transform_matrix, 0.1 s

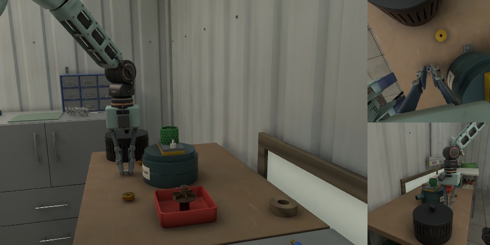R 435 248 26, 0 0 -100, 100 -2 0, 15. Camera 409 -653 326, 22 96 -19, 97 -23 -2
matrix: 0.018 1.000 -0.001 0.435 1.000 -0.018 -0.002 0.248 -0.002 -0.001 -1.000 0.026; gripper: 0.015

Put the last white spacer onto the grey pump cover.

matrix: 0.018 1.000 0.002 0.439 1.000 -0.018 -0.001 0.248 0.000 0.003 -1.000 0.055; gripper: 0.010
